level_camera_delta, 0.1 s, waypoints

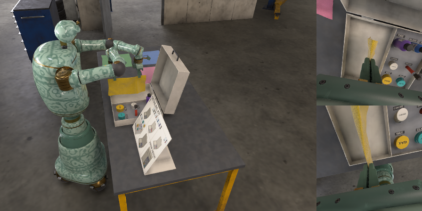R -318 950 1549, -1 100 -1, 25 -1 -97, 2. L -135 948 1592, 1 100 0, 25 0 -97, 2. Base. Camera 1160, 1 61 79, 100 -1 0

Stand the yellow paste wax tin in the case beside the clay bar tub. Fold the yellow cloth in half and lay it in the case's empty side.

R506501492501500499501 L506501493500500500498 B500499500
